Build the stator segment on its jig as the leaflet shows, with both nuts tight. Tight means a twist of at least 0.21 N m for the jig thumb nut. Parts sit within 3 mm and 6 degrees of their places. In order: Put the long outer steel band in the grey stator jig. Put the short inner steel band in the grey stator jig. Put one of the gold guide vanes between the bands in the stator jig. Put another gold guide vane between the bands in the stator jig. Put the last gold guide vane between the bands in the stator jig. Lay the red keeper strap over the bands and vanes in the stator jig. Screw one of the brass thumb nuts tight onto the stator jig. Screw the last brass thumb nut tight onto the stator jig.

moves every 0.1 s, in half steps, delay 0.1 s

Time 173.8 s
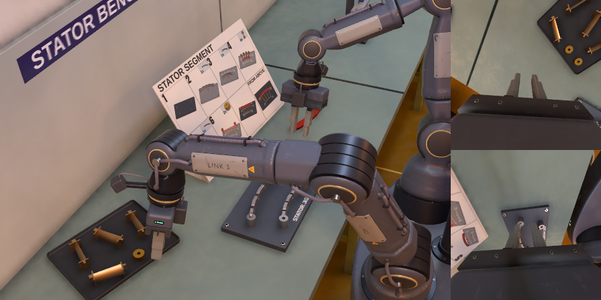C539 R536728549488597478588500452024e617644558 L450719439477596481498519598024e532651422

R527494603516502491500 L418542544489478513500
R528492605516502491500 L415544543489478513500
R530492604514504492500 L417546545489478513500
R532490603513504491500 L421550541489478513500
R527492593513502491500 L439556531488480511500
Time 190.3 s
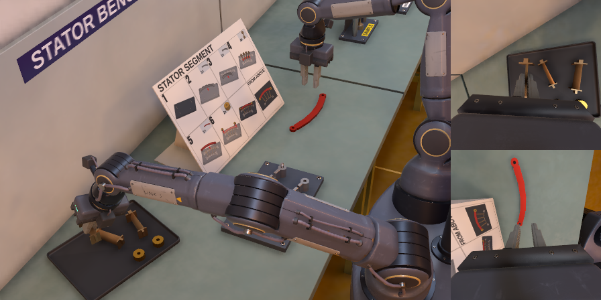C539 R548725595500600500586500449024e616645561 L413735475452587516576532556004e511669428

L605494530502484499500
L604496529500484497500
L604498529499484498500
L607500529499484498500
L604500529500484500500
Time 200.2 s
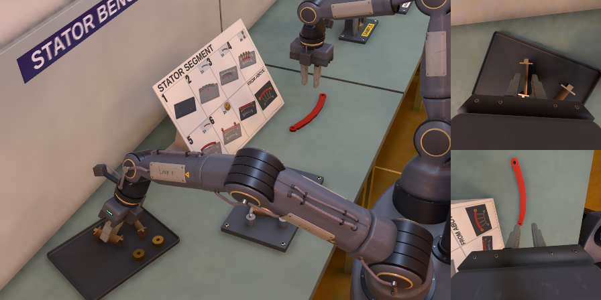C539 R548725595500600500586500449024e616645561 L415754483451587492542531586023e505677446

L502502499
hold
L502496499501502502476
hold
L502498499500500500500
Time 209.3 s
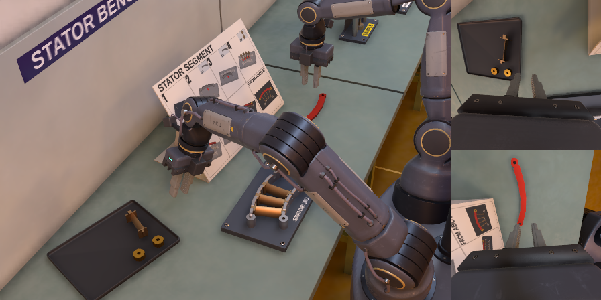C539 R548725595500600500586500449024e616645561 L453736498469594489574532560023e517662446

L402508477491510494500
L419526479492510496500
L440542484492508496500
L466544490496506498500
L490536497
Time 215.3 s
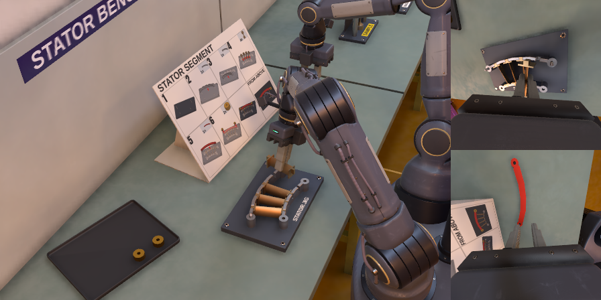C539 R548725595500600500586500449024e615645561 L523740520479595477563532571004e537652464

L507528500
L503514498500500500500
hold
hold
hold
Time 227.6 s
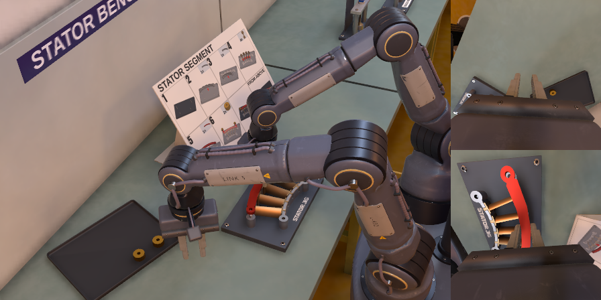C539 R508744514495600503411494544020e580648522 L472725442500600500401500486023e545645421

hold
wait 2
R505498504
hold
R502498503
hold
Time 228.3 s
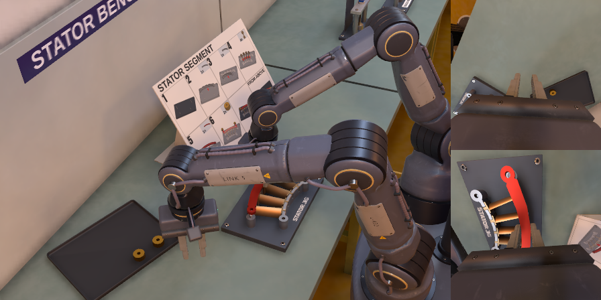C539 R509744514495600503410494544020e580648522 L472725442500600500401500486023e545645421

hold
hold
R503498500501500504500
R501500502500500507500
hold
R500500500501500502500
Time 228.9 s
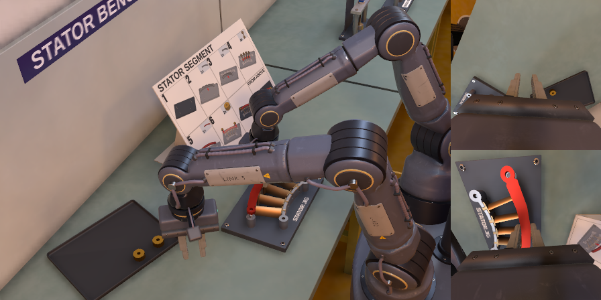C539 R508744514492600503411492544020e581647522 L472725442500600500401500486023e545645421

hold
R503502500
hold
R503502500
R503502500
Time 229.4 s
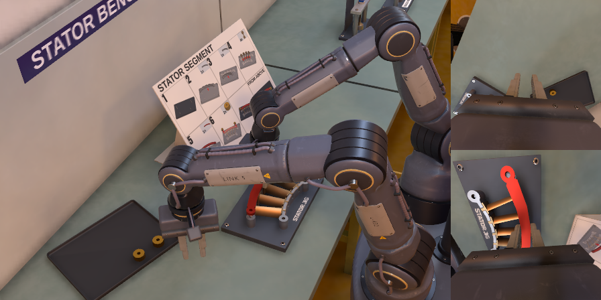C539 R508745514492600504411491544020e581647522 L472725442500600500401500486023e545645421

R503504500
R503504500
R503504500
R503504500
R503506500
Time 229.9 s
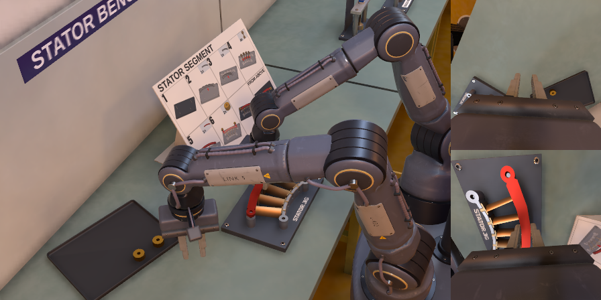C539 R508746514492600504411491544020e580648521 L472725442500600500401500486023e545645421

R503506500498500497500
R503506500497500495500
R503504500495500493500
R501502502495500493500
R501502502
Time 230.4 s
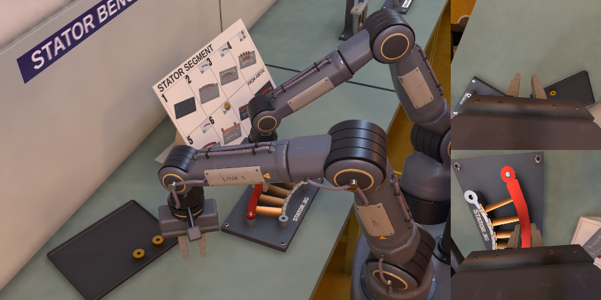C539 R508748514496600501411496544020e577649522 L472725442500600500401500486023e545645421

R503504500
hold
hold
R501500502500500500515
R501500502500500500514
hold
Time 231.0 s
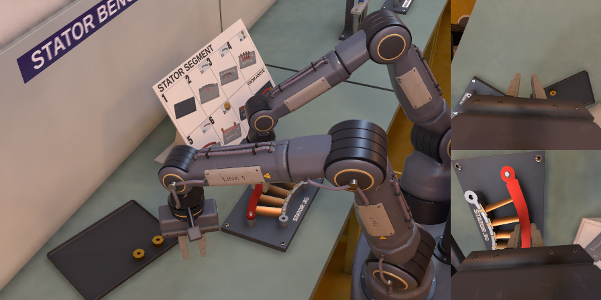C539 R508748514497600500410497544020e577650523 L472725442500600500401500486023e545645421

hold
R503500500
hold
hold
hold
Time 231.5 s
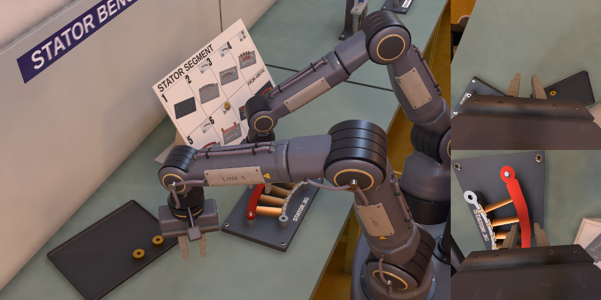C539 R508749514497600500410497544034e577650522 L472725442500600500401500486023e545645421

R504478502 L490502510500496500518
R503454505500502500500 L475508523500494500500
R512436523500508500500 L456514539500490500500
R524428544500514500500 L440518550500488500500e436528538
R536440568500516500500 L430520557498486501500
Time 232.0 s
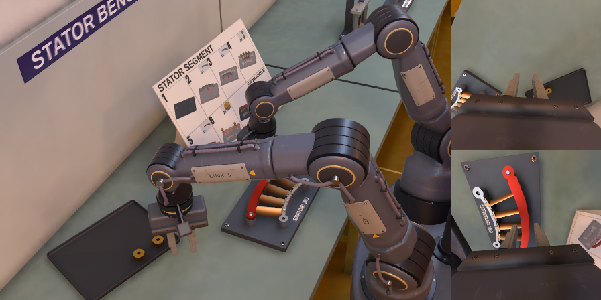C539 R510736519497600501413497549034e584646526 L463728449501600500402501479041e535648428

R545462583499516498500 L427520557500484503500
R550476594499518498500 L427524560501484502500
R551486596500518497500 L427528557501484502500
R552490593502518499500 L434536552501484502500
R553490598502518499500 L439546549501484502500
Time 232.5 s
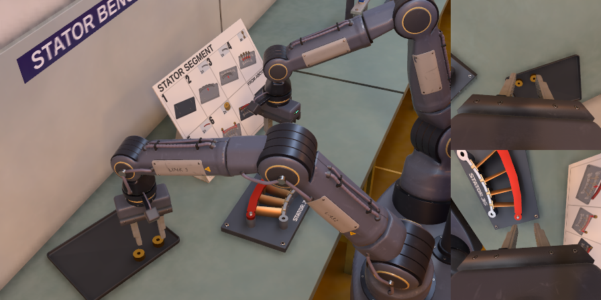C539 R523730543498600501422498563034e596642537 L443736464501600500406501465041e516662442

R550492594499516498500 L457554536500486503500
R551492596499518498500 L472560523500490503500
R551490596500518500500 L487550509500494500500
R550490594502516499500 L497532502
R550492594502516499500 L502516499
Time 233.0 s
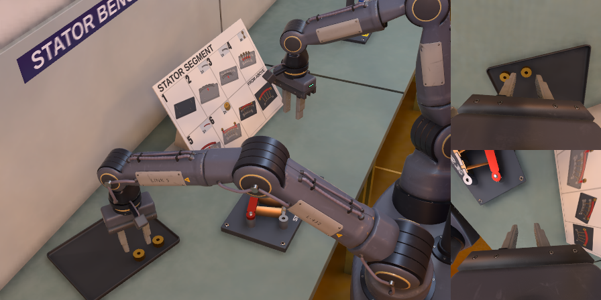C539 R535728570499600500433499575034e606641545 L435749470501600500410501457041e508672448

R550492594500518500500
R551490596499518498500
R549490593499518498500
R546492588502516499500
R540494577502514499500
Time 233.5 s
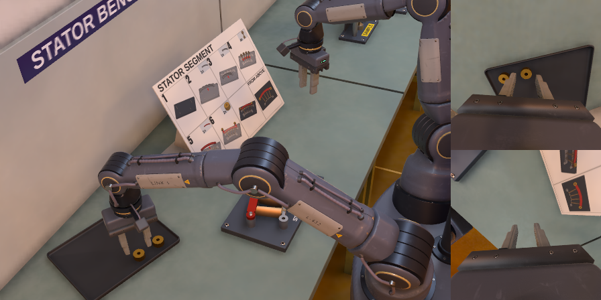C539 R548726595499600500446500584034e608642551 L435750470501600500409500457041e508672448

R530494555500510500500
R521496537500506500500
R512496516
R505498504502502499500
hold
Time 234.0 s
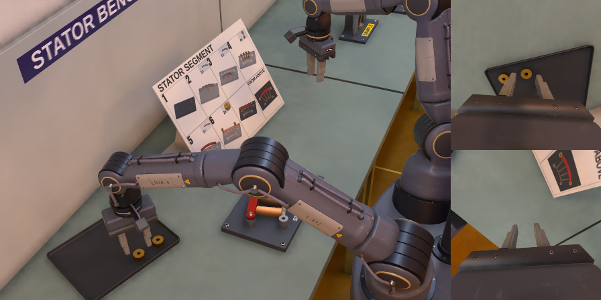C539 R552725604500600500451500587034e607643553 L435750470501600500409500458041e508672448

hold
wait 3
R500500497
hold
hold
hold
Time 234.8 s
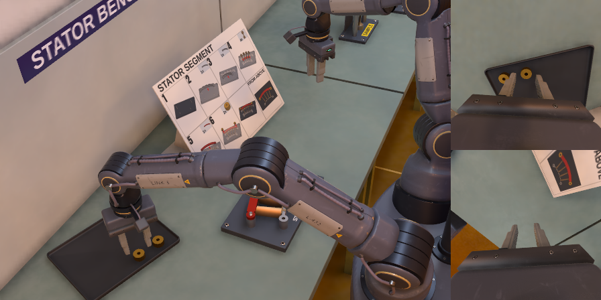C539 R552725604500600500451500587034e607643552 L435750470501600500409500458041e508672448

L502510499
L502524499
R502498499 L502530499
L502528499
L502522499
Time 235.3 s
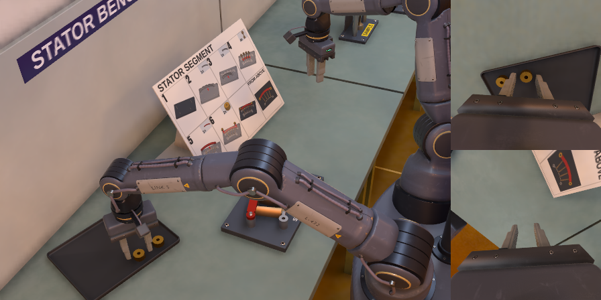C539 R552725604500600500451500587034e607643552 L435755470501600500409500458041e507674448

L502516499
L502506499
hold
hold
L503498500501500502460
L503500500501500502460
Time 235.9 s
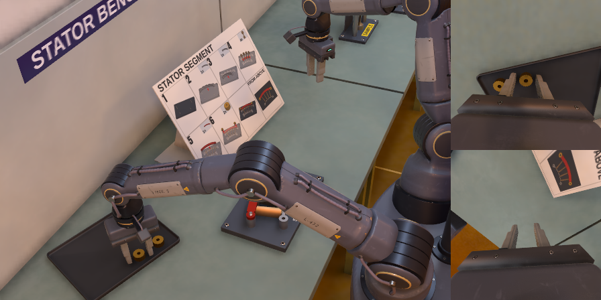C539 R552725604500600500451500587034e607643552 L435758470500600500409500457041e507675448

L502498499500500500460
L502498499500500500467
hold
hold
hold
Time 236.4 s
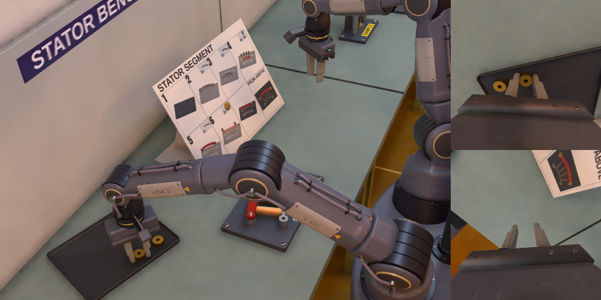C539 R552725604500600500451500587034e607643552 L435758470500600500409500457027e507674448

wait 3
L502478499
L502456499
L510430500498504501500
L522418504500510500500
L549424514500516500500
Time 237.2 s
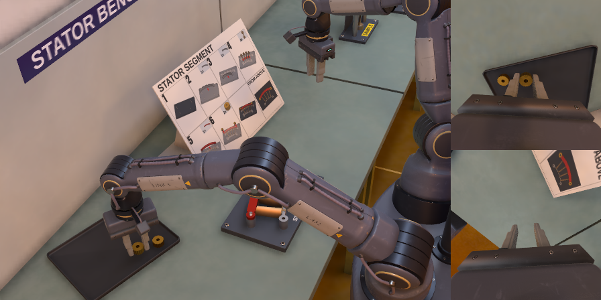C539 R552725604500600500451500587034e607643552 L436750470500600500409500459027e509671448

L574446521500520500500
L592466525500520500500
L597480526499520498500
L597492526499520498500
L599496528500520500500e549462475
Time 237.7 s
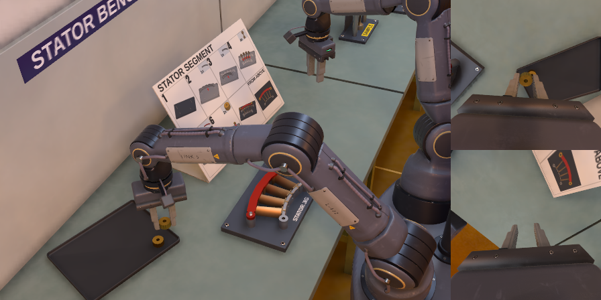C539 R552725604500600500451500587034e607643553 L458737476499600500403499477027e527653443

L600498527500522500500
L599498525500520497500
L601498528500520497500
L600498527500520500500
L593502524500520500500
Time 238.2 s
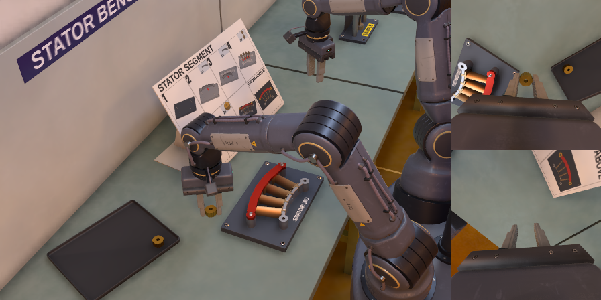C539 R552725604500600500451500587034e607643553 L481737484500600500400500494027e537647438

L582506522500518500500
L564514518499514498500
L548522512500512497500
L523526505502506499500
L507522500
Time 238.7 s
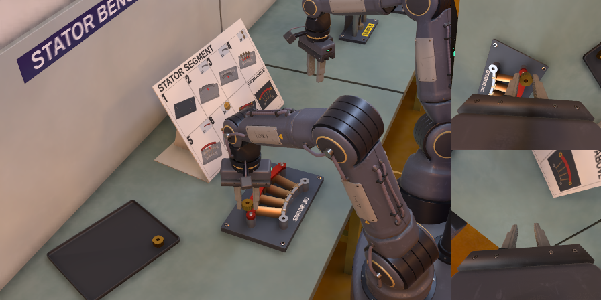C539 R552725604500600500451500587034e607643553 L502741490500600500401500510027e543644436

L502512499
hold
hold
hold
L500500497
L500502497
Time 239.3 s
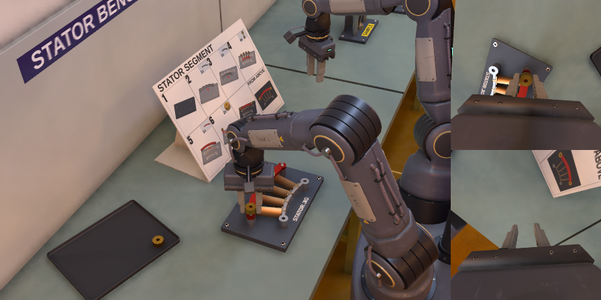C539 R552725604500600500451500587034e607643553 L502744490500600500400500510027e543644437

L502504499502500499500
L502502499
L502502499
hold
L502502499
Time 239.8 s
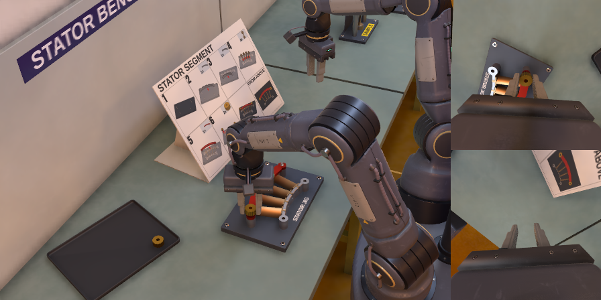C539 R552725604500600500451500587034e607643553 L502745490501600501400500510027e542644437

L502502499
L502502499
L502502499
L502502499
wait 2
L502502499500546500500
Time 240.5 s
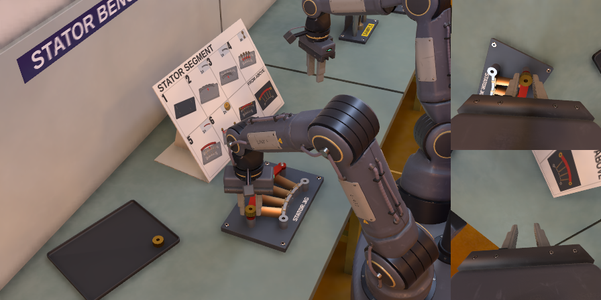C539 R552725604500600500451500587034e607643553 L502745490500600501400500510027e542644437

L502502499500594500500
L502502499500610500500
L502502499500612500500
L502502499500612500500
L502502499500612500500
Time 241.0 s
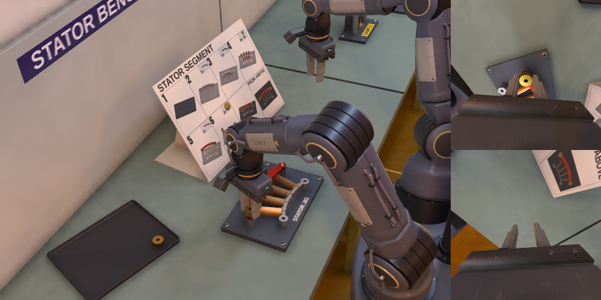C539 R552725604500600500451500587034e607643553 L502745490501600500450500587027e539646434

L502502499500614500500
L502502499500614500500
L502502499500614500500
L502502499500614500500
L502502499500612500500
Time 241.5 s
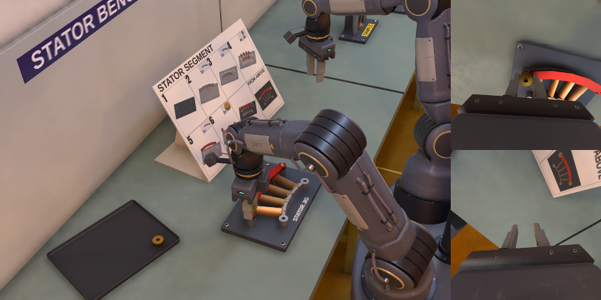C539 R552725604500600500451500587034e607643553 L502745490500600499551500586027e536648431

L503502500500612500500e481512487
L503502500500612500500
L503500500500612500500
L504500499500612500500
L504500499500612500500
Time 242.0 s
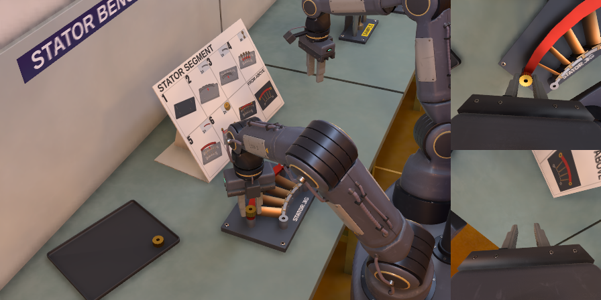C539 R552725604500600500451500587034e607643553 L502745490500600499600500499027e532650427

L503500498500612500500
L503500498500614500500
L503500498500612500500
L503500498500614500500
L503500498500612500500e477518485
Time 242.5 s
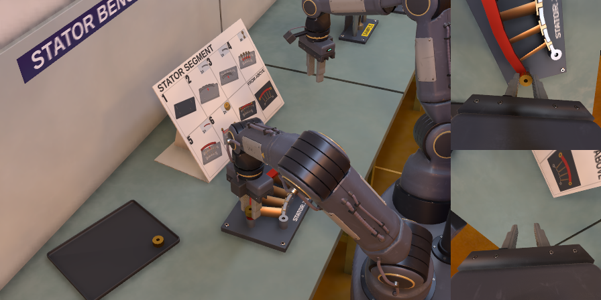C539 R552725604500600500451500587034e607643553 L502745490499600500558500418027e529652425

L503500498500602500500
L503500498500568500500
L503500498500524500500
hold
hold
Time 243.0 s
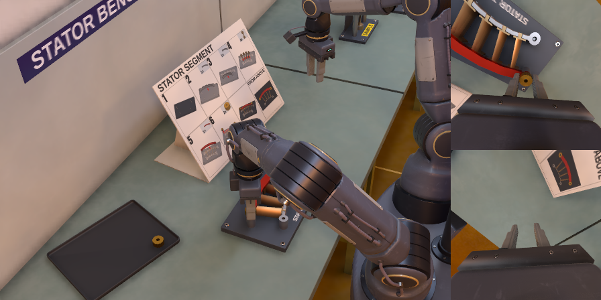C539 R552725604500600500451500587034e607643553 L502745490499600500501500400027e526655422

L502498499500500500500
hold
hold
hold
L502498499500498500515
L502498499500500500507
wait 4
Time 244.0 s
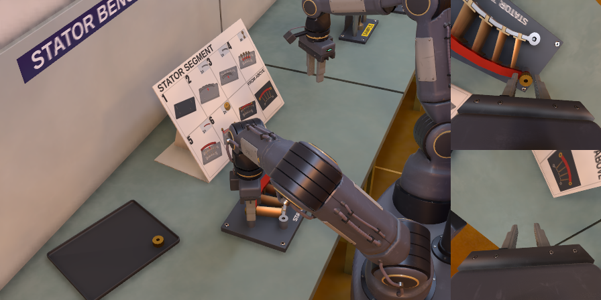C539 R552725604500600500451500587034e607643553 L502745490499600500500500400034e526655422

L501500502
L502500506500498500500
L496500508
L482500506
L472498513500500500500
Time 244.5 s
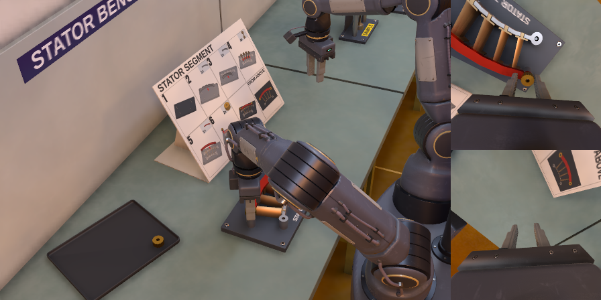C539 R552725604500600500451500587034e607643553 L501746491500600500501500400035e525656423

L477498523
L488498535
L506498543
L523498535
L537498520
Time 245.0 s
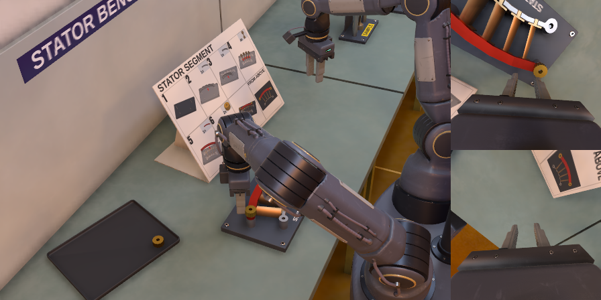C539 R552725604500600500451500587034e607643553 L497746498499600499501499400033e520659428

L546498506
L545498495
L537498486
L527498473
L515498462
